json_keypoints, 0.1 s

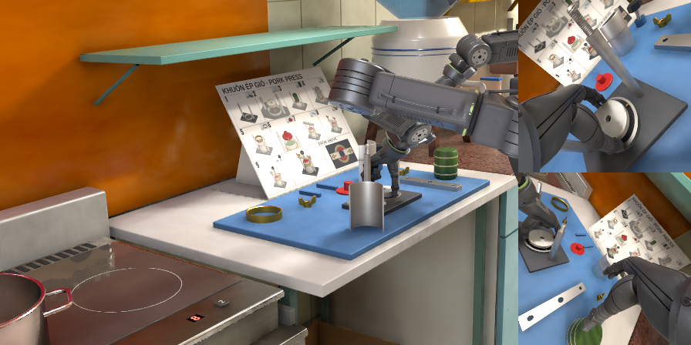R 471 -218 184, 0 1 -100, 91 41 1, 79, tips 13 -7 104, 20 85 106, 5 86 106, -8 34 55, -18 33 50. L 485 9 50, 2 0 -100, -98 17 -2, 63, tips 12 -1 104, 20 -78 105, 5 -76 105, -8 -35 48, -18 -35 43. Base. Camera -406 1464 533, 64 -73 -24, -76 -65 -5
{"right": {"points": [470.9, -219.3, 303.9, 426.3, -238.8, 183.6, 516.4, -197.8, 184.3], "thumb": [12.7, -6.5, 104.4], "index": [19.8, 84.6, 105.7], "middle": [5.2, 85.6, 105.6], "ring": [-8.1, 34.0, 55.4], "little": [-17.5, 32.9, 49.7]}, "left": {"points": [482.8, 9.7, 170.3, 443.8, 16.7, 49.6, 525.8, 2.2, 51.0], "thumb": [12.2, -1.1, 104.2], "index": [19.8, -77.6, 105.2], "middle": [5.0, -76.5, 105.0], "ring": [-8.2, -34.7, 47.7], "little": [-18.2, -34.5, 43.4]}, "base": [0.0, 0.0, 0.000]}

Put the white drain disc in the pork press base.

{"right": {"points": [468.1, -248.2, 287.0, 424.2, -267.3, 166.5, 513.8, -227.0, 167.6], "thumb": [12.7, -5.3, 104.4], "index": [19.8, 85.1, 105.6], "middle": [5.2, 84.9, 105.5], "ring": [-8.2, 34.0, 55.1], "little": [-17.3, 32.9, 49.6]}, "left": {"points": [482.3, 9.0, 186.7, 441.2, 16.5, 65.9, 527.9, 1.2, 67.5], "thumb": [12.2, 1.9, 104.2], "index": [19.8, -79.8, 105.2], "middle": [5.0, -79.5, 105.0], "ring": [-8.2, -34.8, 47.5], "little": [-18.0, -34.6, 43.4]}}
